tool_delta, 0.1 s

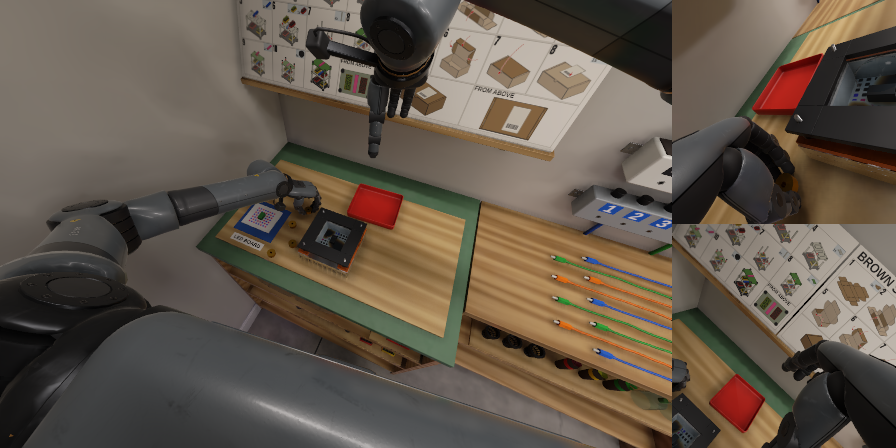R 77 259 377, 0 100 0, 27 0 96, 96, tips 17 -13 122, 29 106 123, 6 107 125, -18 107 121. L -93 662 507, 1 100 -1, -88 0 -48, 19, tips 17 -28 123, 25 -62 124, 6 -64 125, -14 -43 57. Base. Head 16 56. Camera 712, 0 83 56, 100 0 0

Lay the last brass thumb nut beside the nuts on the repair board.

R500500500 L500500514500500500485t501493499i500501500m500506498r500500500 B500500500
